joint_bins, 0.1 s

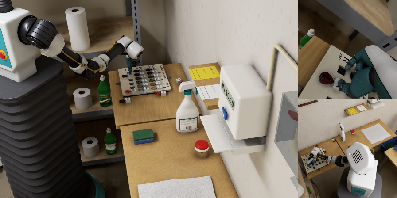R joints 31 3 65 34 -71 -47, 572 -164 863, -2 8 -100, 73 68 4, 14, tips 18 28 123, 15 69 126, 6 43 74, -10 40 66, -21 39 59. Torso joints 454. Base. Camera -986 -1447 2092, 65 49 -58, 57 -82 -5

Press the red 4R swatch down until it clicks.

128 128 133 127 124 131 61 127 125 128 128 130 128 128 128 128 128 128 128 128 128 128 128 128 128 128
